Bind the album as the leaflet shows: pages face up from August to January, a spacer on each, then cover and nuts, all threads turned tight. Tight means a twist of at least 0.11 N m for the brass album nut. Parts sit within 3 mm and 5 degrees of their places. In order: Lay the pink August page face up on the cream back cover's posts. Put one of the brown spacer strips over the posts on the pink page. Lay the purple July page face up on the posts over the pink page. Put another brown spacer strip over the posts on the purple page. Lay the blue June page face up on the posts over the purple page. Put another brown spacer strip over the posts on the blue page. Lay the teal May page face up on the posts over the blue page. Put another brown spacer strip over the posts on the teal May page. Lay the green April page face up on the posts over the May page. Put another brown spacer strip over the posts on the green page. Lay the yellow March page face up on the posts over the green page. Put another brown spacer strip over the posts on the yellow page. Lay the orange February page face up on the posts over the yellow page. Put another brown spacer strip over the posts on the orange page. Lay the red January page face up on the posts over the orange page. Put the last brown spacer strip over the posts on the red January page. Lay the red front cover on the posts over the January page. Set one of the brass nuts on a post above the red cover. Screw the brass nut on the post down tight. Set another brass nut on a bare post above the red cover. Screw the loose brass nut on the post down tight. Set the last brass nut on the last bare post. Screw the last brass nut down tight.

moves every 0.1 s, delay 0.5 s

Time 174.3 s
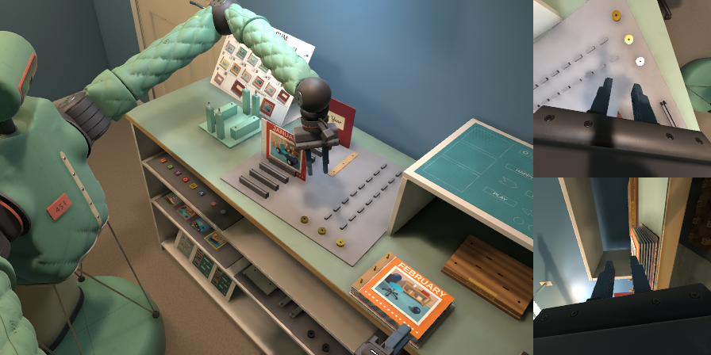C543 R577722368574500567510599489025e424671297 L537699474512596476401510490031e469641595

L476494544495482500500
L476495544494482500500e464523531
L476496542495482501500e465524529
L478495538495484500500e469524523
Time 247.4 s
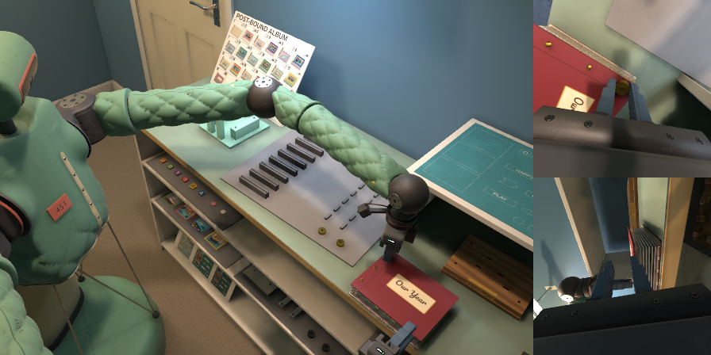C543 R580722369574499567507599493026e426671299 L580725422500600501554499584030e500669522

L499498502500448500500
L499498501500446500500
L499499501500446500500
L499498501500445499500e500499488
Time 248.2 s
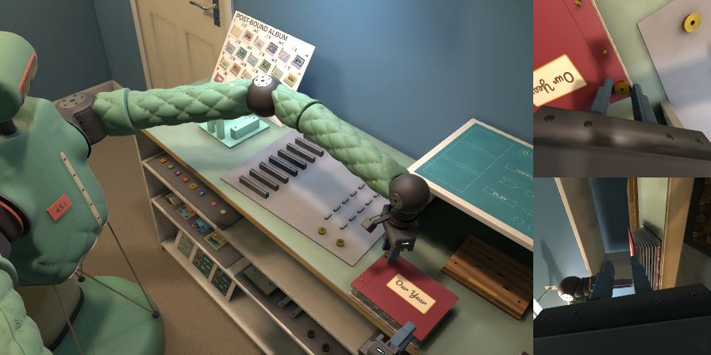C543 R580722369575499567507599493026e426672299 L580725422499600501483499598030e500668521

L499498501500445499500
L499498501500445499500
L499498502500445499500e500499488
L499498501500446499500
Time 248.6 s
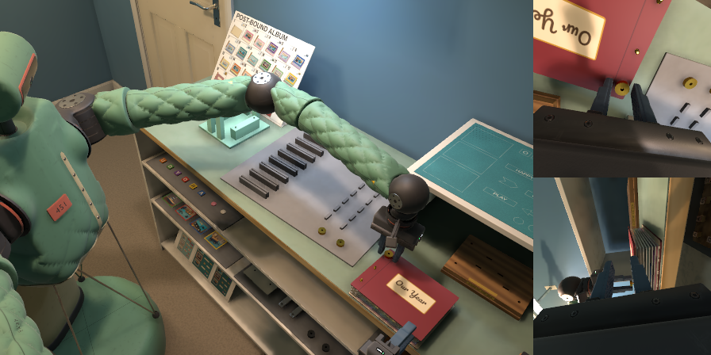C543 R580722369575499567507599493026e426672299 L580725422500600501418499557030e499665521

L499497501500446499500
L499499501499450500500
L500499502499468500500
L499499502500488500500
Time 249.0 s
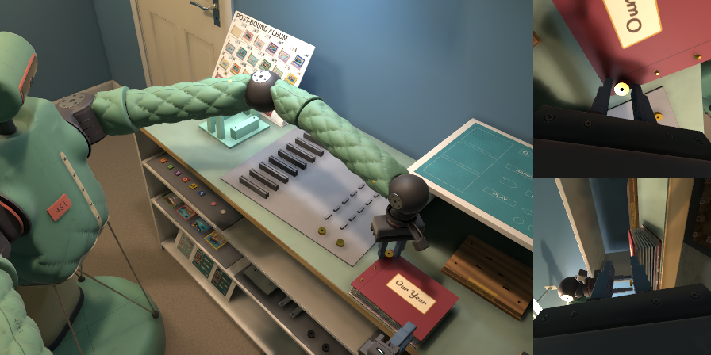C543 R580722369574499567507599493026e426672299 L580725422500600500402500482030e499663521

hold
L499498501500500500470
hold
L499498501
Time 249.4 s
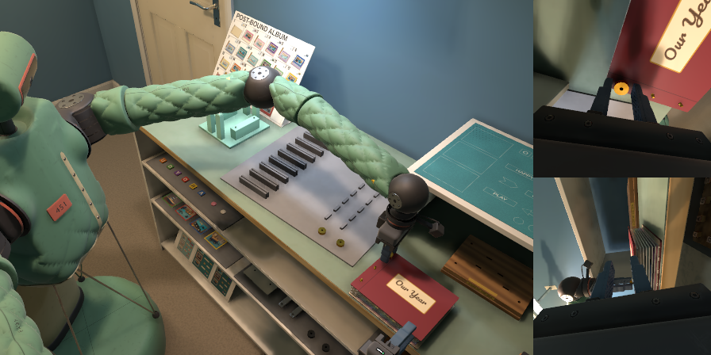C543 R580722369574499567507599493026e426672299 L580725422500600500439500421030e498660520

hold
hold
hold
hold
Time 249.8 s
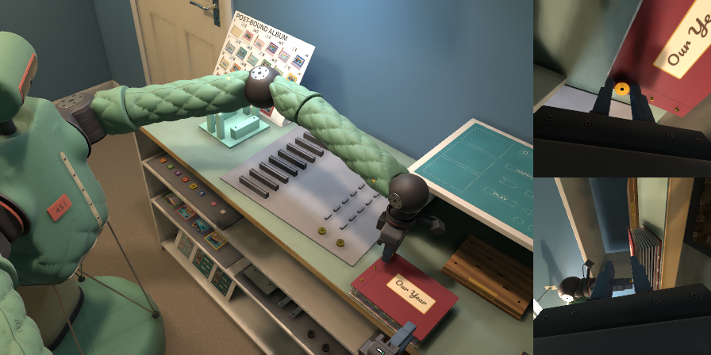C543 R580722369575499567507599493026e426672299 L580725422500600500443500418021e498660520

hold
hold
L499498500
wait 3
L499498501500522500500
L499498501500544500500
L499498501500553500500e502512490
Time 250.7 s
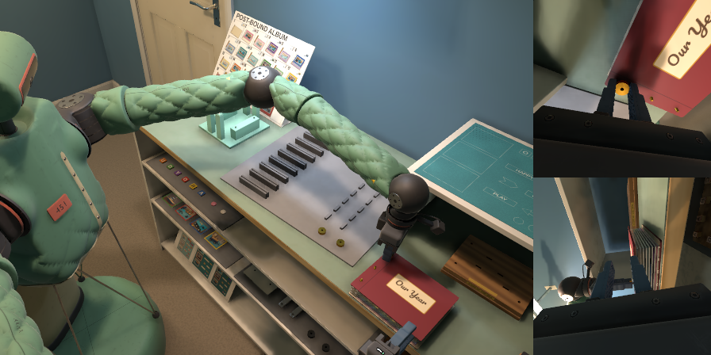C543 R580722369574499567507599493026e426672299 L580725422500600500443500418020e498660520

L499498501499553500500
L499498501499555500500
L499498501500555500500
L499498501500554500500
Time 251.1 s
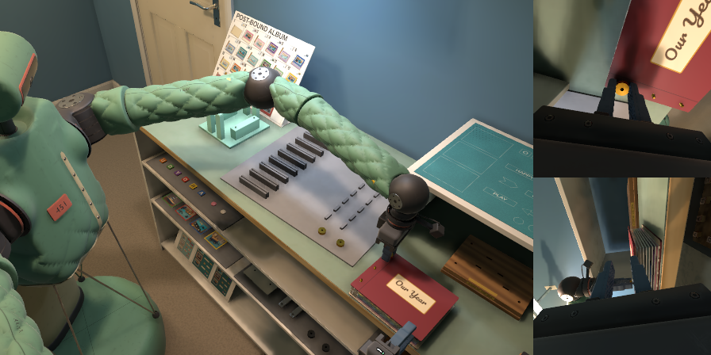C543 R580722369574499567507599493026e426672299 L580725422500600501427500432020e499660520

L499498501500554501500
L499498501500554501500
L498498501500554501500e502511487
L498498501500554501500
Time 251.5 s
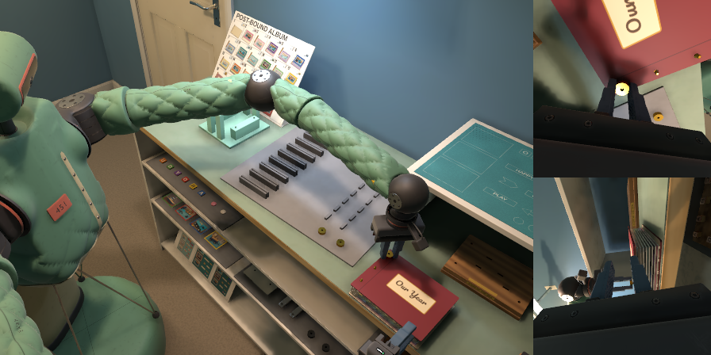C543 R580722369575499567507599493026e426672299 L580725422500600500400500503020e499663521

L498498501500554500500
L499498501500555500500
L499498501500555501500
L499498501500554501500
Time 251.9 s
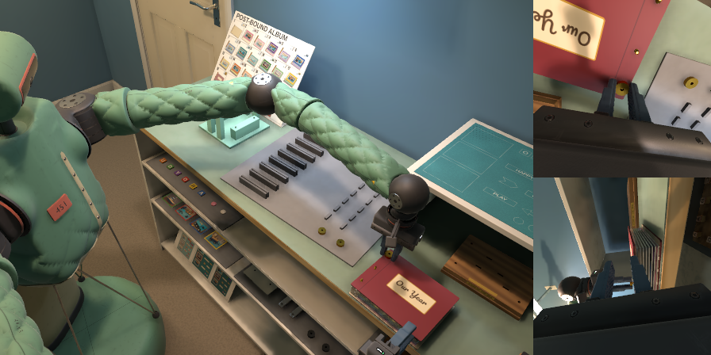C543 R580722369574499567507599493026e426672299 L580725422500600500432500573020e500666521

L499498501500550500511e501509489
L499498501500533500500
hold
hold
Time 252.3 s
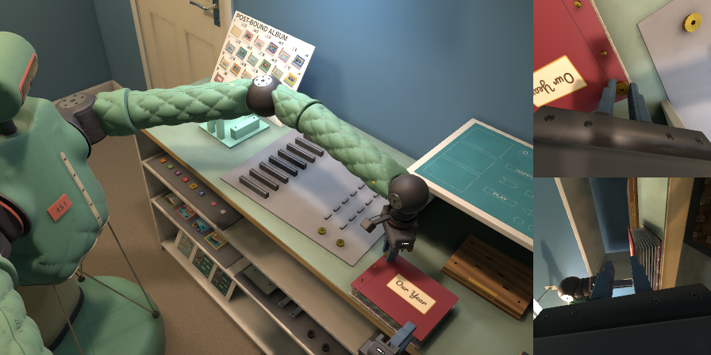C543 R580722369575499567507599493026e426672299 L580725422500600501504499600020e500668521

L499499501500496500500
L499499501500478500500
L499499501500458500500
L499499501500448499500
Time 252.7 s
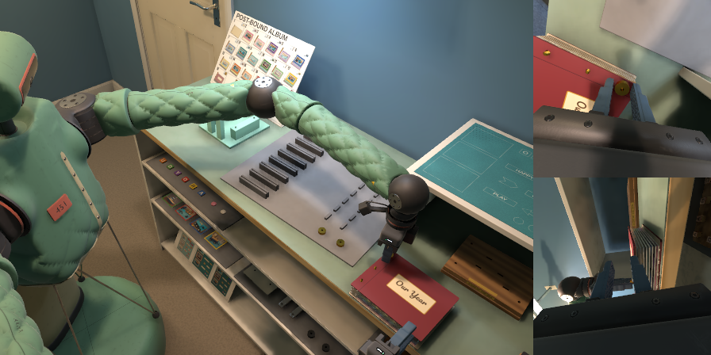C543 R580722369574499567507599493026e426672299 L580725422500600501558499582031e500669521

L499498501500446499500e500501489
L499498502499447499500
L499498501499445500500
L499499501500446500500
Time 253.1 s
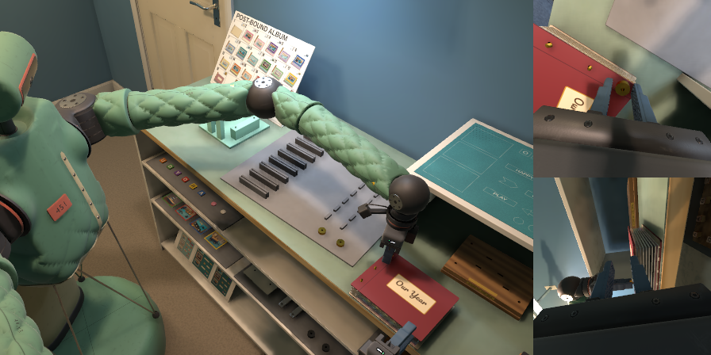C543 R580722369574499567507599493026e426672299 L580725421499600501540499592031e500669521

L499498501500446500500
L499497501500446499500e500499488
L499498502500446499500
L499498501500446499500
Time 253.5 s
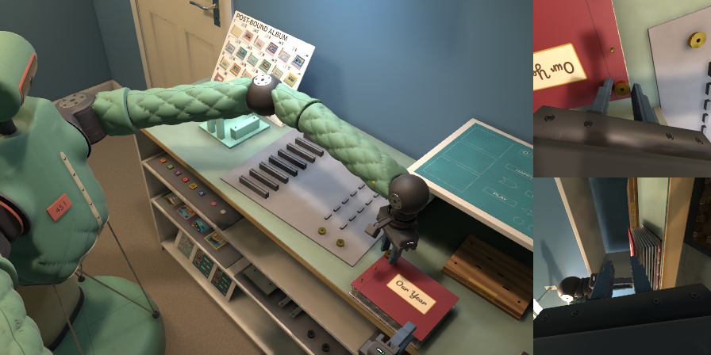C543 R580722369574499567507599493026e426671299 L580725422500600500464500593031e500667521

L499499501500445500500
L499498501500446500500
L499498501500446499500
L499498501500446499500e500499487
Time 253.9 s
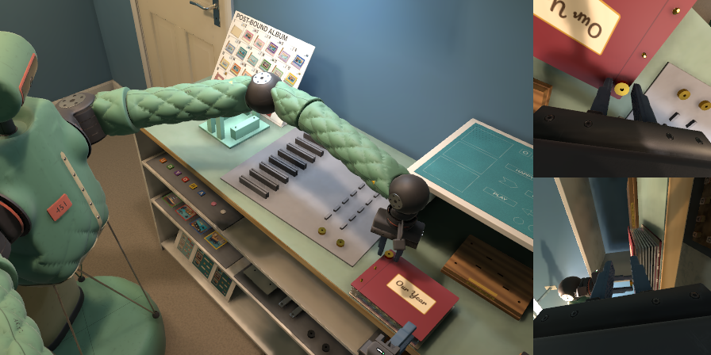C543 R580722369574499567507599493026e426672299 L580725422500600500409500541031e499665521

L499498501500449500500
L499498501500468500500
L499499502500487500500
hold
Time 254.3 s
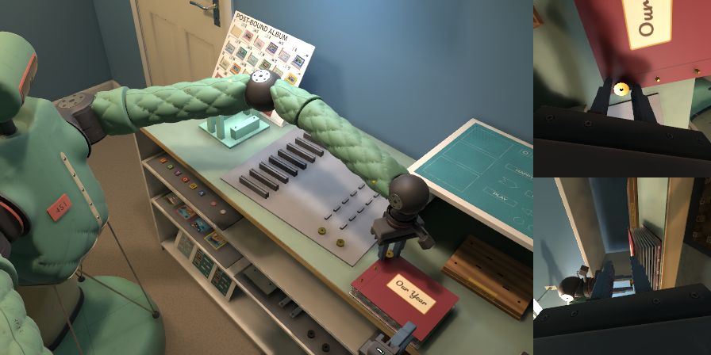C543 R580722369574499567507599493026e426672299 L580725421500600500407500464031e499663520

L499498502500500499470
hold
hold
L499498501
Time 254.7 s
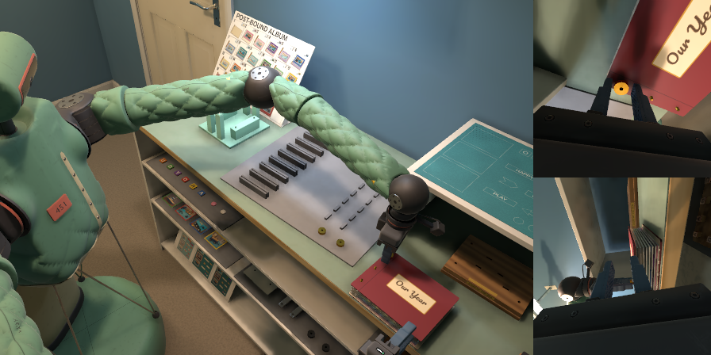C543 R580722369575499567507599493026e426672299 L580725421500600501442500419031e498660520

hold
hold
hold
L499498501499522501500
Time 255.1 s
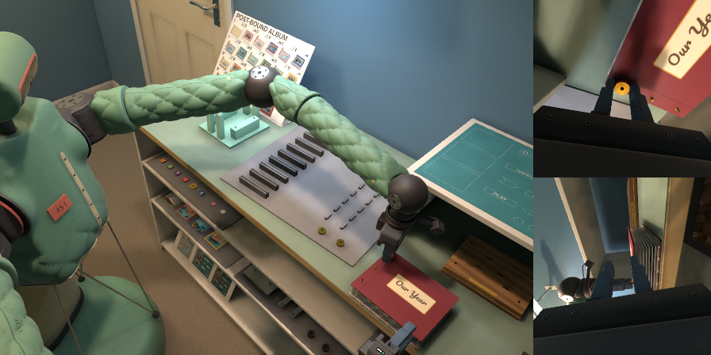C543 R580722369574499567507599493026e426672299 L580725422501600501442501418020e498659520

L499498501500544501500
L499498501500553500500
L499498500500554500500
L499498501500554501500e502512488
L498498501500555501500
L498498501500553501500
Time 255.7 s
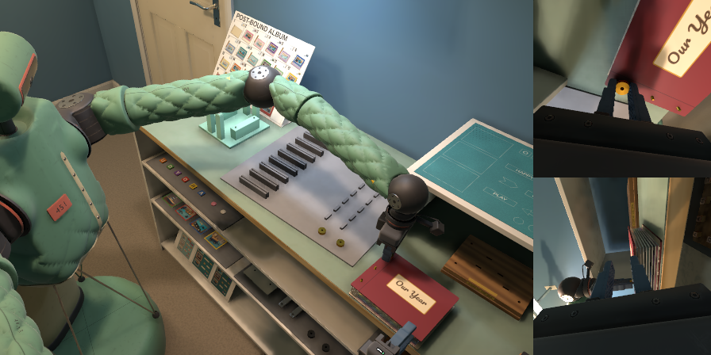C543 R580722369574499567507599493026e426672299 L580725422500600500434500425019e498660520

L499498501500554501500
L499498501500555501500
L499498501500554501500
L499499501500554501500
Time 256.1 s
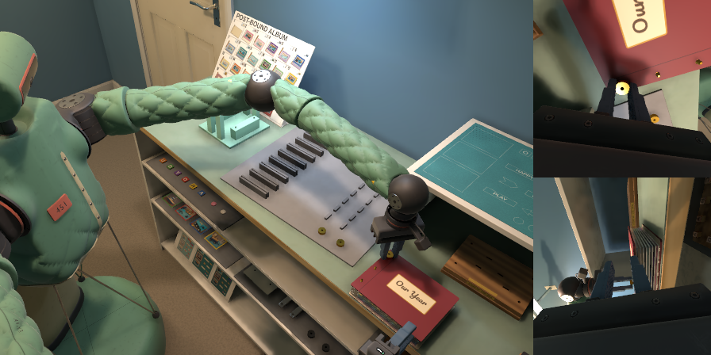C543 R580722369575499567507599493026e426672299 L580725422500600501400500494019e499663521

L499499501500555501500
L499499501501554501500e501509486
L499499501501554500500
L499499501500554500500
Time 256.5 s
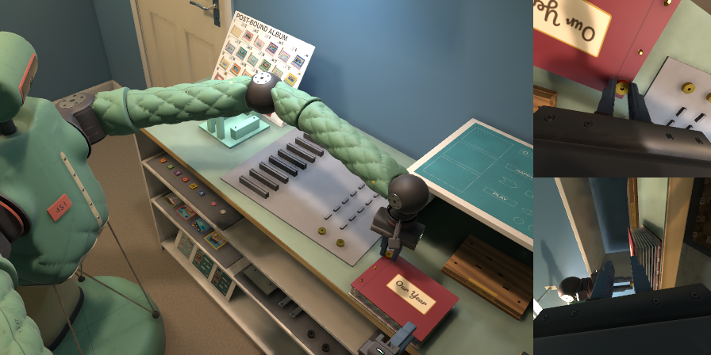C543 R580722369575499567507599493026e426672299 L580725422500600500425500566019e500665521

L499499502500551501511
L499499502501533500500
L499499502501513500500
L498498501500502500500
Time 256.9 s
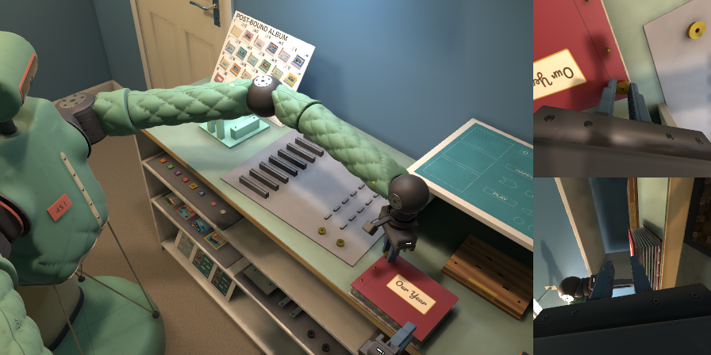C543 R580722369575499567507599493026e426672299 L580725421500600501494499600019e500668521

L498498501500496500500
L499498501500478500500
L499498501500458500500
L499498501500448499500e500501488
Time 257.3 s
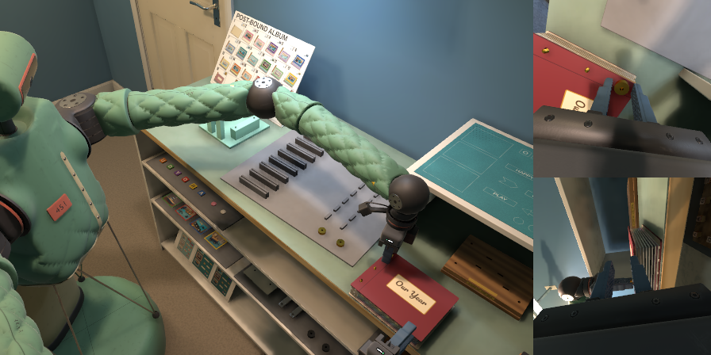C543 R580722369575499567507599493026e426672299 L580726422500600501557499582030e500669521

L499498501500446499500
L499498501499446499500
L499499501499445499500
L499498501500446500500
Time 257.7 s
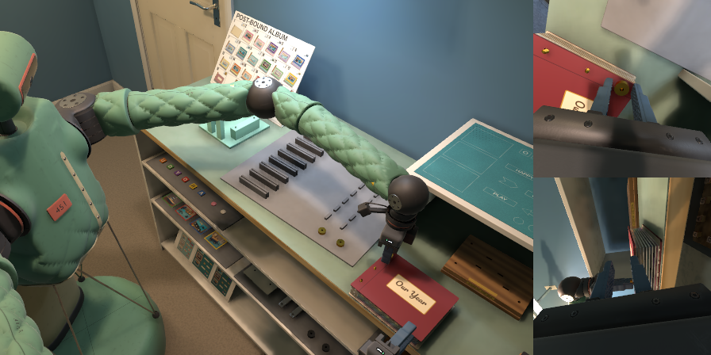C543 R580722369574499567507599493026e426672299 L580726422500600501548499588030e500669521

L499498501500445500500e500501487
L499498501500446499500
L499498501500447499500
L499498501499446500500
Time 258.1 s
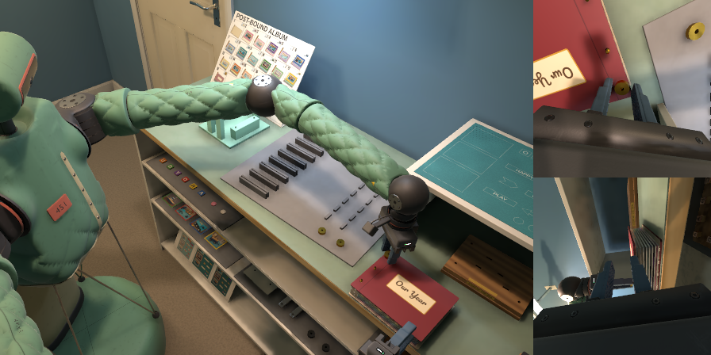C543 R580722369574499567507599493026e426672299 L580726422500600501473499596030e500667521

L499498501499445499500
L499499502500445499500e500499488
L499499501500445500500
L499497501500446500500
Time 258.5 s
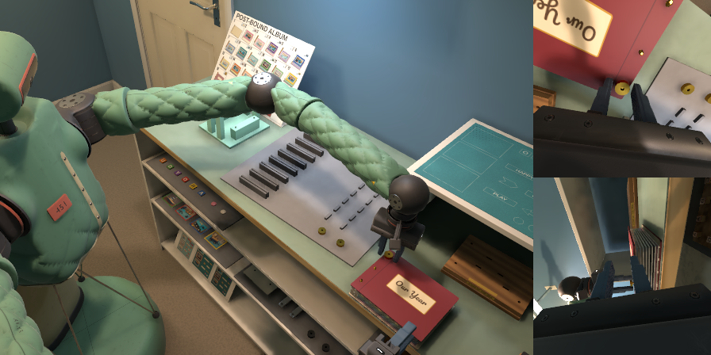C543 R580722369574499567507599493026e426672299 L580726422500600501413499549030e499665521

L499498501500450499500
L499498501500468499500
hold
hold
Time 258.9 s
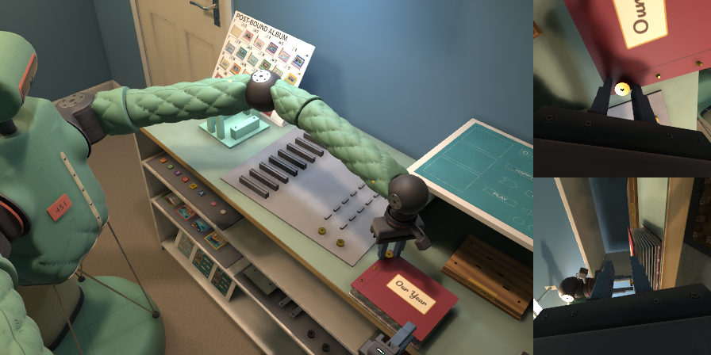C543 R580722369575499567507599493026e426672299 L580726422500600500404500473030e499663521

L499498502500500500470
hold
hold
hold
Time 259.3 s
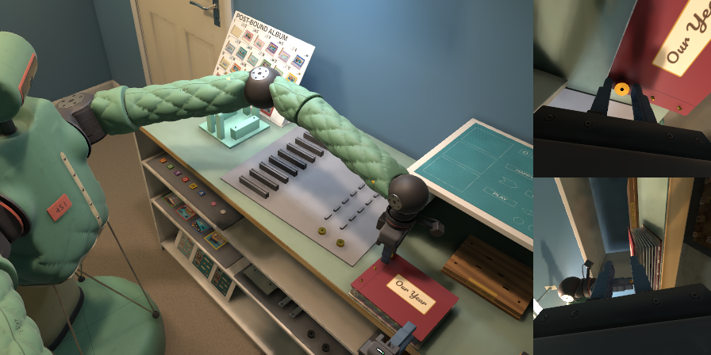C543 R580722369574499567507599493026e426672299 L580726421500600500441501420030e498660520

hold
hold
L499498501500519500500
L499498501500539500500
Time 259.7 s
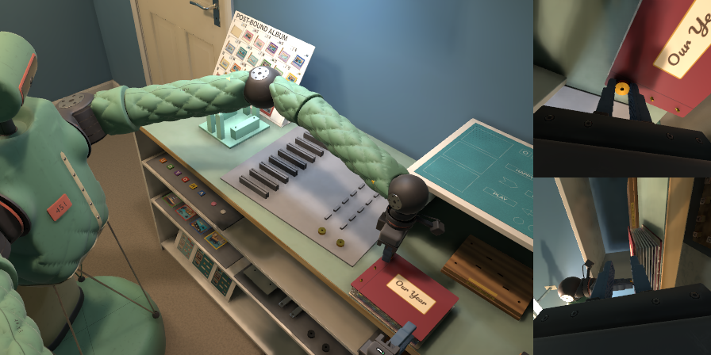C543 R580722369574499567507599493026e426672299 L580725422500600501442501419020e498660520

L499498501500548500500
L499498501500548501500
L499498501500549501500e502512488
L499498501500546500500
L499498501500534500500
L499498501500523501500
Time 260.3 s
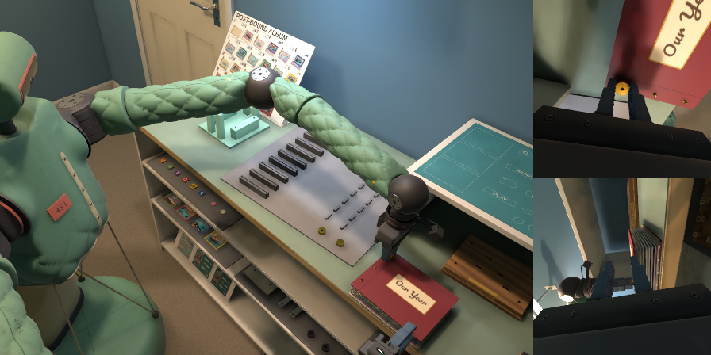C543 R580722369575499567507599493026e426672299 L580725422500600501423501437020e499661520

L499498501500516501500
L499498501500515500500
L499498501500514500500
L499498501500514500500
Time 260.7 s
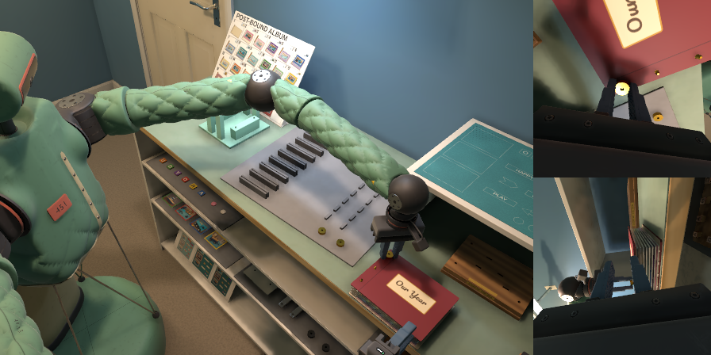C543 R580722369574499567507599493026e426672299 L580726422500600501400500500020e499663521

L499498501499514500500
L499498501499514500500
L499498501500514500500
L499498501500514500500
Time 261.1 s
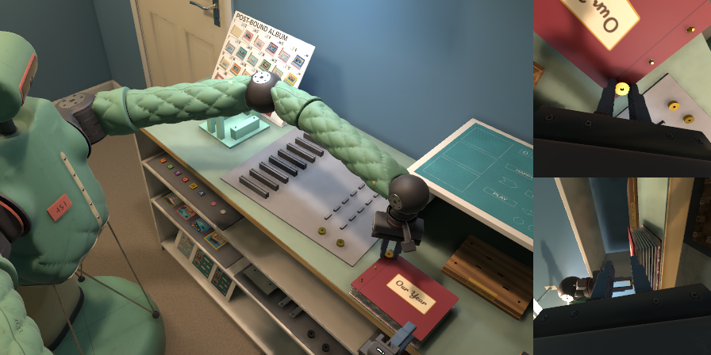C543 R580722369574499567507599493026e426672299 L580726422500600501404500528020e499664521

L499498501500514500500
L499498501500515500500
L499498501500515500500
L499498501500514500500
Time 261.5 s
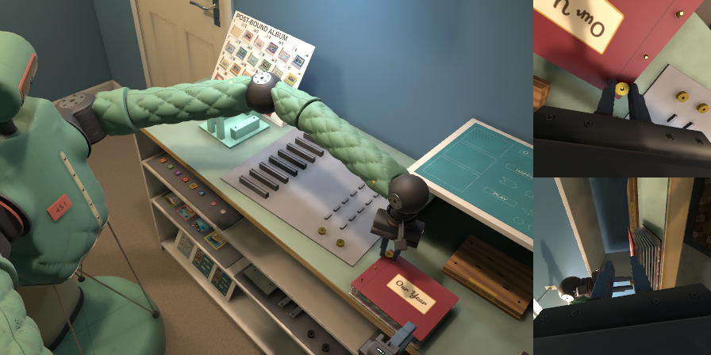C543 R580722369574499567507599493026e426672299 L580726422500600500412500547020e499665521

L499498501500514500500
L499498501500514500500
L499498501500515500500
L499498501500514500500
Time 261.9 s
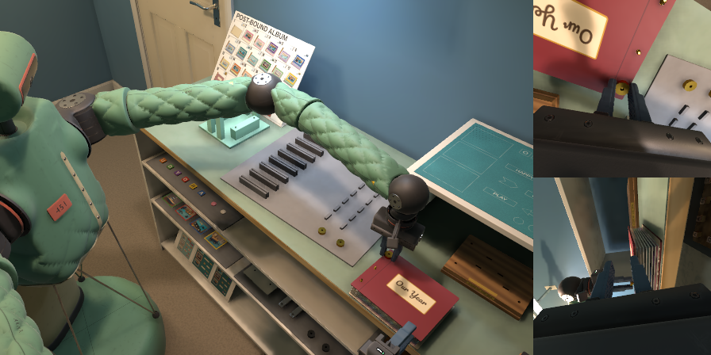C543 R580722369574499567507599493026e426672299 L580726422500600501424500564020e500666521

L499498501500514500500
L499498501500515500500
L498498501500515500500e502506487
L498498501500514500500
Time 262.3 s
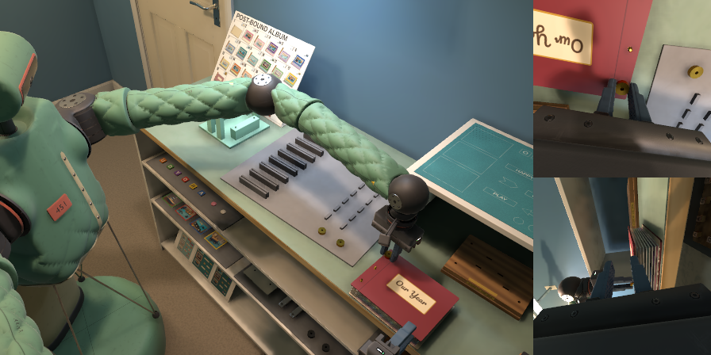C543 R580722369574499567507599493026e426672299 L580726422500600501439500579020e500667521

L498498501500510500500
L499498501500507500500
L499498501500506500500
L499498501500506500500
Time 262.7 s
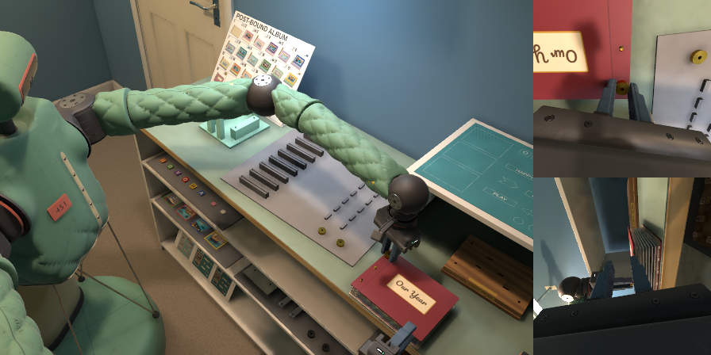C543 R580722369574499567507599493026e426672299 L580726422500600500456500590020e500667521

L499498501500505500500
L499498501500505500500
L499498501500505500500
L499498501500506500500
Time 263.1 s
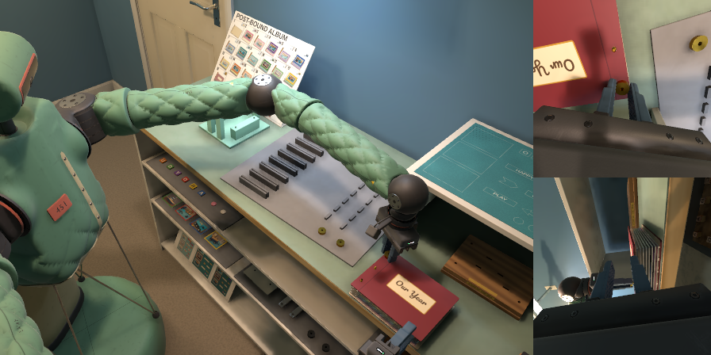C543 R580722369574499567507599493026e426672299 L580726422500600500470500595020e500667521

L498498501500506500500
L498498501500505500500
L499498501500505500500
L499498501500506500500
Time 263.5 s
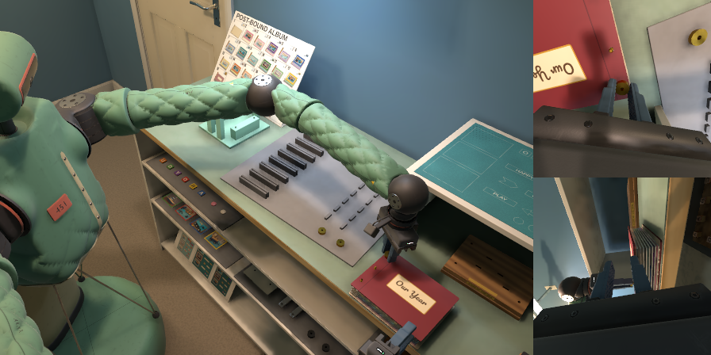C543 R580722369575499567507599493026e426672299 L580726422500600500477500597020e500667521

L498498501500499500500
hold
hold
hold
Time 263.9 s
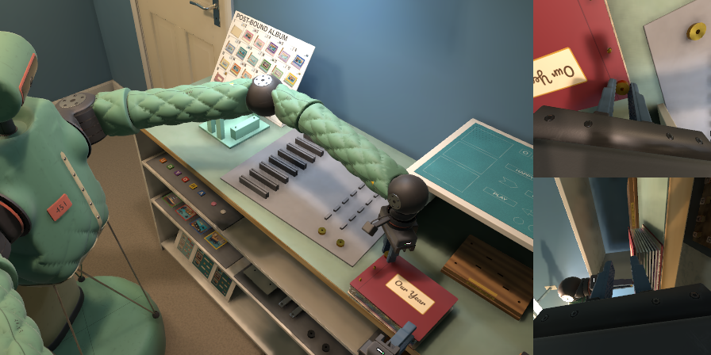C543 R580722369574499567507599493026e426672299 L580726421500600500484500599020e500667522

hold
L499498501500506500500
L499498501500511500500
L499498501500515500500
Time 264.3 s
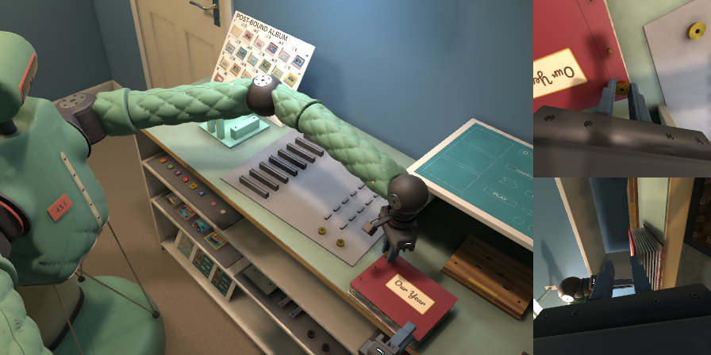C543 R580722369575499567507599493026e426672299 L580726421500600500484500599020e500668522

L499498501500496500500
hold
hold
hold
hold
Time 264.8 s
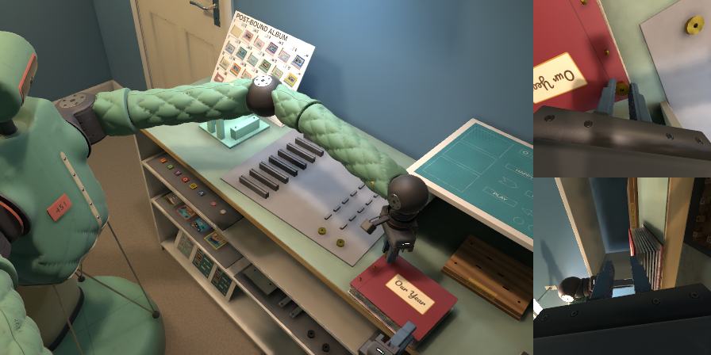C543 R580722369575499567507599493026e426672299 L580726421500600501493500600021e500668521

L499498501500500500511
hold
hold
L499499502
L499497502
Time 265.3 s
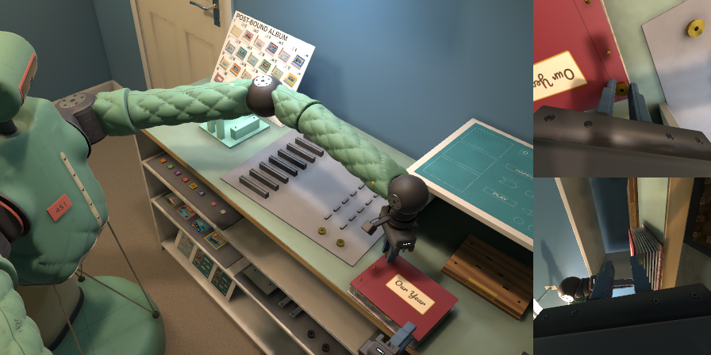C543 R580722369575499567507599493026e426672299 L580726421500600501487499599020e500668521

L499491501
L495484503
L489478508500499500500
L479480516499497500500
L468489524499496500500
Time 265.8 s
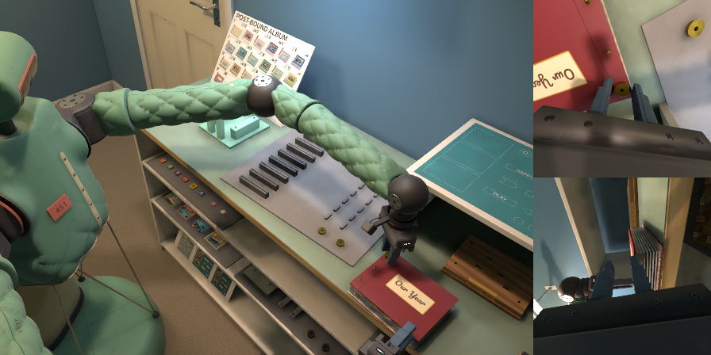C543 R580722369575499567507599493026e426672299 L580725422500600501487499599031e500668521

R499498502 L461501528500496500500
L458505530500495500500e494501541
L458505529500495501500
L458504530499495501500
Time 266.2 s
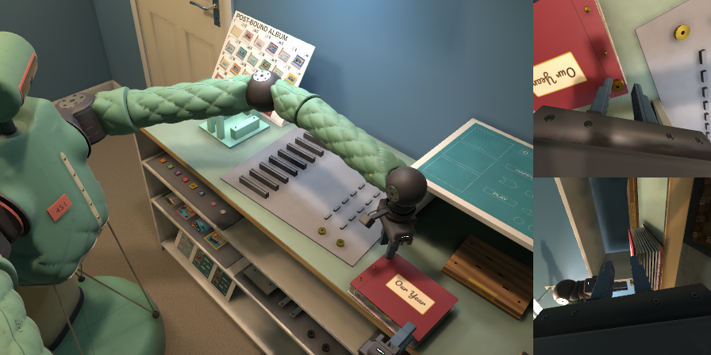C543 R580722369574499567507599493026e426672299 L577719423500600501486499599031e499665524

L458505529499495501500
L462504527500495501500
L469503522500496501500
L479502515e496503513
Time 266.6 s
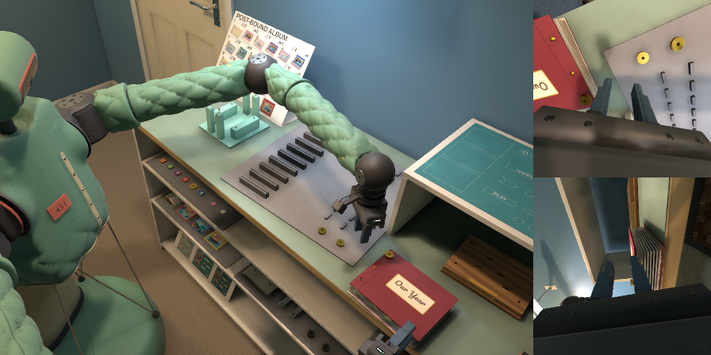C543 R580722369575499567507599493026e426672299 L562719435501600500479500598031e497663542

L488501508500499501500
L494500504
hold
hold
